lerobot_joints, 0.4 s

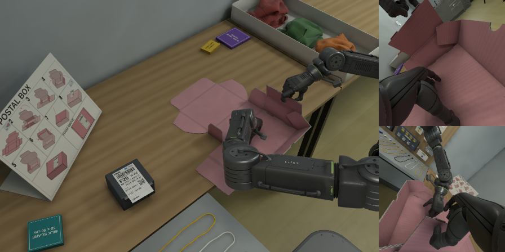R joints 46 45 -50 110 85 -54 -27, 485 -69 144, 9 28 -96, 29 91 29, 24, tips 15 15 89, 13 65 91, 5 37 62, -9 34 56, -18 33 51. L joints 74 34 -101 86 97 -35 -31, 523 50 12, 1 -1 -100, -28 96 -1, 58, tips 13 10 103, 13 -85 105, 5 -36 62, -8 -33 56, -18 -33 50. Torso joints 696. Base. Camera -7 832 1076, 50 -44 -74, -65 -76 1
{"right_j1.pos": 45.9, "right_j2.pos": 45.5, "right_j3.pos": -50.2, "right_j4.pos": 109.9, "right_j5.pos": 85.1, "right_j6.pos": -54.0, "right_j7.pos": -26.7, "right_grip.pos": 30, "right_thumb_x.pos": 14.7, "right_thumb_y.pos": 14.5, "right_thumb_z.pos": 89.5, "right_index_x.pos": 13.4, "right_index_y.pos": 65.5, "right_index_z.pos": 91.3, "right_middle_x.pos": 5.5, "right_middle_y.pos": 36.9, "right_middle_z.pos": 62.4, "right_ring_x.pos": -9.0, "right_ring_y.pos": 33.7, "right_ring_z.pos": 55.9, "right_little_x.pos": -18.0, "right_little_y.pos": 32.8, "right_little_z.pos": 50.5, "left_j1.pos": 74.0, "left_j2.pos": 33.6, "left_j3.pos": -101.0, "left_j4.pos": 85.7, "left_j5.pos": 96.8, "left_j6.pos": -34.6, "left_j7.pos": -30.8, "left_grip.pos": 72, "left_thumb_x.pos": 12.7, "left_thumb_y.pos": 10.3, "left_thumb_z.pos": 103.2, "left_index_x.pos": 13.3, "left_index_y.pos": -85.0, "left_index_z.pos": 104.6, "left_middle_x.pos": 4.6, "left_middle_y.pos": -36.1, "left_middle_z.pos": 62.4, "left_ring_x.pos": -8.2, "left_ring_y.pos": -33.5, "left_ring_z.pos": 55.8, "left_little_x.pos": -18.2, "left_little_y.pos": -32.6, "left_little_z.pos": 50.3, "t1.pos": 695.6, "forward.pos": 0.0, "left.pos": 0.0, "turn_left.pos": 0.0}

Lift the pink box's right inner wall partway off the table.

{"right_j1.pos": 49.9, "right_j2.pos": 47.4, "right_j3.pos": -48.4, "right_j4.pos": 108.6, "right_j5.pos": 91.7, "right_j6.pos": -57.7, "right_j7.pos": -28.9, "right_grip.pos": 29, "right_thumb_x.pos": 14.4, "right_thumb_y.pos": 14.4, "right_thumb_z.pos": 89.6, "right_index_x.pos": 13.4, "right_index_y.pos": 65.6, "right_index_z.pos": 91.4, "right_middle_x.pos": 5.5, "right_middle_y.pos": 36.8, "right_middle_z.pos": 62.1, "right_ring_x.pos": -8.8, "right_ring_y.pos": 33.8, "right_ring_z.pos": 55.1, "right_little_x.pos": -17.7, "right_little_y.pos": 32.8, "right_little_z.pos": 50.2, "left_j1.pos": 73.6, "left_j2.pos": 33.1, "left_j3.pos": -101.5, "left_j4.pos": 84.9, "left_j5.pos": 96.6, "left_j6.pos": -34.9, "left_j7.pos": -31.1, "left_grip.pos": 53, "left_thumb_x.pos": 12.5, "left_thumb_y.pos": 6.3, "left_thumb_z.pos": 104.2, "left_index_x.pos": 16.1, "left_index_y.pos": -75.4, "left_index_z.pos": 106.6, "left_middle_x.pos": 4.6, "left_middle_y.pos": -36.1, "left_middle_z.pos": 62.3, "left_ring_x.pos": -8.3, "left_ring_y.pos": -33.5, "left_ring_z.pos": 55.9, "left_little_x.pos": -17.6, "left_little_y.pos": -32.5, "left_little_z.pos": 50.4, "t1.pos": 695.7, "forward.pos": 0.2, "left.pos": 0.0, "turn_left.pos": 0.0}
